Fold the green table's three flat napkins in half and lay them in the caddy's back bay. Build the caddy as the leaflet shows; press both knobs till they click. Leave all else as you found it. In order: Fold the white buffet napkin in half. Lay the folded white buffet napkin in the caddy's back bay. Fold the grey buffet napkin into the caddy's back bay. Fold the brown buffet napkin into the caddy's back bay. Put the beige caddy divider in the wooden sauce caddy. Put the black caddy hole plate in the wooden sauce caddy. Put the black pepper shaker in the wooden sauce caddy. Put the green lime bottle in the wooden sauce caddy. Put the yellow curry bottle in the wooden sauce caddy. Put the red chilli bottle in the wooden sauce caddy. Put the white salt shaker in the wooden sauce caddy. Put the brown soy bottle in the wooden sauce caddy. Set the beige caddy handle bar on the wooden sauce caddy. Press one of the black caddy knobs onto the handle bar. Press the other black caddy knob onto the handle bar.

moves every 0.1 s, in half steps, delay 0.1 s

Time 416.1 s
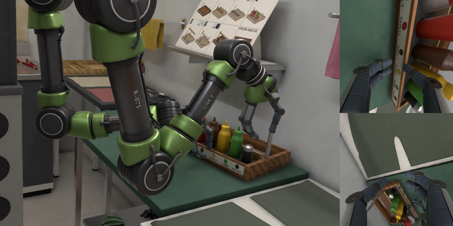C517 R571579488523597508408524470039t500472645i512527646m488527646e495593444 L542621549541583537562445556023t500523647i512483646m488483646e422597522

L482500483t500476491
L482500481t500474490
L482500481t500473489
L482500481t500472488
L482500483t500471488
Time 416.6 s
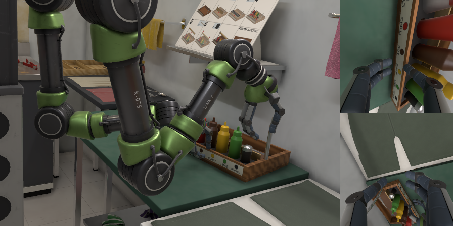C517 R571579488523597508408524470039t500472645i512527646m488527646e495593444 L541621548541584537562445556025t500524647i512483646m488483646e421597522

L483506485
L493498493t500509505
Lt500519509
L498498498t500519508
hold
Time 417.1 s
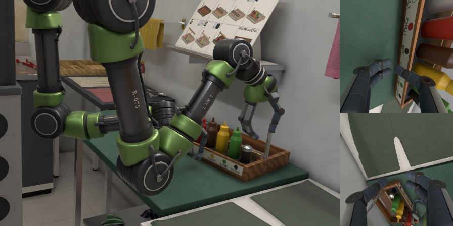C517 R571579487523597508408525470039t500472645i512528646m488527646e495593444 L538622545541584536563446556008t500507642i512483646m488483646e419597522

hold
L498498498
Lt500501500
L496498501500498500500t500502500i500499500m500499500
L483490505498494498500
